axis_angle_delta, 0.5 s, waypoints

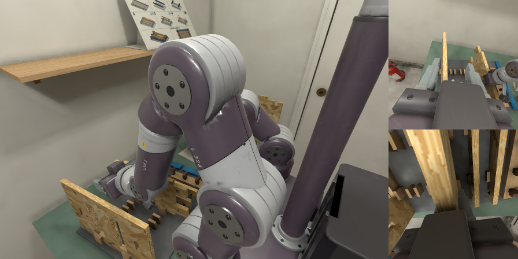R 485 -39 984, 3 0 -100, 17 -99 0, 23. L 410 189 1258, 88 0 -48, 0 -100 1, 55. Base. Camera -45 370 1678, 52 -68 -52, -79 -61 0

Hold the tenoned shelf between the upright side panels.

right position: -3.3 -2.9 8.1; rotation: -0.01 -0.11 0.99 7.5; gripper: 1.3
left position: -0.2 0.0 0.1; rotation: 0.21 -0.98 0.01 0.2
base: 0.0 0.0 0.0
